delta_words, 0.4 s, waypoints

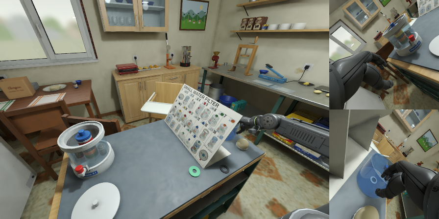R 393 456 521, -8 97 23, -31 -24 92, 33, tips 13 16 104, 18 62 105, 4 62 105, -11 63 103, -23 64 92. L -492 403 126, -1 95 31, 2 31 -95, 40, tips 12 -13 104, 20 -66 105, 5 -65 105, -9 -33 56, -18 -32 50. Base. Head -26 32. Camera 562, 0 53 85, 100 0 0

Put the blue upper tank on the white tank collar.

R left 1 down 36 away 1 tipnear 1t500500500i500500500m500500500r500500500 L right 0 tipaway 0 open 1t500500500i500500500m500500500r500500500l500500500 B500500500 E500500
